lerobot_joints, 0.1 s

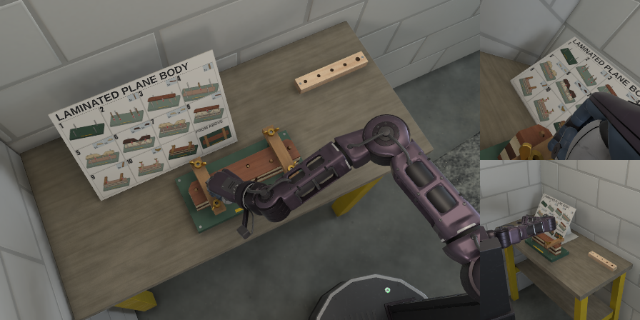R joints 73 77 -92 97 25 -58 95, 522 -480 139, 26 -16 -95, 66 -69 29, 0, tips 18 37 68, 15 38 104, 5 36 63, -9 34 55, -19 33 51. Torso joints 721. Base. Camera 530 -174 1177, -8 -34 -94, -98 19 1
{"j1.pos": 73.1, "j2.pos": 77.1, "j3.pos": -91.9, "j4.pos": 97.4, "j5.pos": 25.2, "j6.pos": -58.1, "j7.pos": 94.9, "grip.pos": 0, "thumb_x.pos": 17.8, "thumb_y.pos": 37.0, "thumb_z.pos": 67.8, "index_x.pos": 14.8, "index_y.pos": 38.3, "index_z.pos": 103.8, "middle_x.pos": 5.0, "middle_y.pos": 36.4, "middle_z.pos": 62.6, "ring_x.pos": -8.5, "ring_y.pos": 33.8, "ring_z.pos": 55.3, "little_x.pos": -18.7, "little_y.pos": 32.8, "little_z.pos": 50.6, "t1.pos": 720.8, "forward.pos": 0.0, "left.pos": 0.0, "turn_left.pos": 0.0}

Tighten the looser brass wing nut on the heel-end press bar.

{"j1.pos": 74.8, "j2.pos": 77.5, "j3.pos": -96.6, "j4.pos": 98.4, "j5.pos": 23.4, "j6.pos": -57.2, "j7.pos": 98.4, "grip.pos": 0, "thumb_x.pos": 17.8, "thumb_y.pos": 37.1, "thumb_z.pos": 67.8, "index_x.pos": 14.8, "index_y.pos": 39.3, "index_z.pos": 104.8, "middle_x.pos": 4.9, "middle_y.pos": 36.4, "middle_z.pos": 62.5, "ring_x.pos": -8.5, "ring_y.pos": 33.8, "ring_z.pos": 55.2, "little_x.pos": -18.7, "little_y.pos": 32.8, "little_z.pos": 50.5, "t1.pos": 721.2, "forward.pos": 0.0, "left.pos": 0.0, "turn_left.pos": 0.0}
